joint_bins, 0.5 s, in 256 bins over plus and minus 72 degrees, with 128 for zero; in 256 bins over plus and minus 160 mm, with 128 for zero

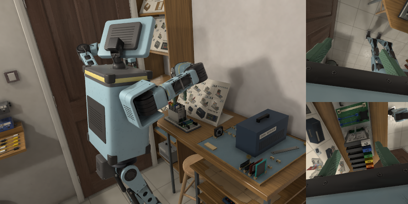R joints 111 5 -105 82 -77 78 -12, 451 32 176, 0 0 -100, -100 6 0, 80. L joints 13 118 11 119 121 -88 31, 312 410 348, 0 0 -100, 0 -100 0, 110. Torso joints 508. Base. Camera -476 -1079 791, 49 78 -39, 81 -57 -12

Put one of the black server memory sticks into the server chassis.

128 128 128 128 128 128 128 184 129 128 128 128 128 128 128 255 128 123 122 114
